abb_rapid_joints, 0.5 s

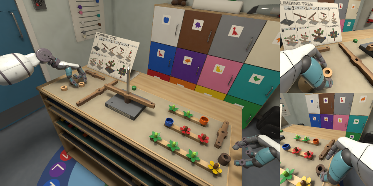R joints 102 84 -63 97 -69 52 -167, 731 -485 84, -3 53 -85, 100 4 -1, 31, tips 22 23 153, 22 93 155, 8 54 93. L joints 93 67 -48 83 103 -59 8, 824 449 39, -7 -52 -85, -99 13 0, 27, tips 22 -25 153, 22 -91 155, 8 -54 93. Torso joints 271. Base. Camera 277 -255 572, 73 34 -59, 46 -88 7
T_ROB_R: MoveAbsJ [102.2,83.6,-62.6,96.7,-68.8,51.9,-166.5], vmax, fine, tool0;
T_ROB_R: g_MoveTo 30.5;
T_ROB_R: Set_thumb [21.7,22.7,152.9];
T_ROB_R: Set_index [21.8,93.0,154.6];
T_ROB_R: Set_middle [8.5,54.2,93.1];
T_ROB_L: MoveAbsJ [92.7,66.9,-47.9,82.9,103.4,-59.3,7.8], vmax, fine, tool0;
T_ROB_L: g_MoveTo 27.1;
T_ROB_L: Set_thumb [21.6,-25.2,153.3];
T_ROB_L: Set_index [21.9,-90.9,154.7];
T_ROB_L: Set_middle [8.3,-54.4,92.9];
Set_torso [271.0];
Set_base [0.0,0.0,0.0];

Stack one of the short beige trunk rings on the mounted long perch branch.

T_ROB_R: g_MoveTo 30.8;
T_ROB_R: Set_thumb [21.7,22.6,152.9];
T_ROB_R: Set_index [21.5,92.8,154.4];
T_ROB_R: Set_middle [8.4,54.2,93.8];
T_ROB_L: MoveAbsJ [92.2,66.9,-47.9,83.2,103.3,-58.7,7.9], vmax, fine, tool0;
T_ROB_L: g_MoveTo 16.2;
T_ROB_L: Set_thumb [21.7,-32.5,153.3];
T_ROB_L: Set_index [22.8,-81.7,154.8];
T_ROB_L: Set_middle [8.0,-54.7,92.6];
Set_base [0.1,-0.1,0.0];
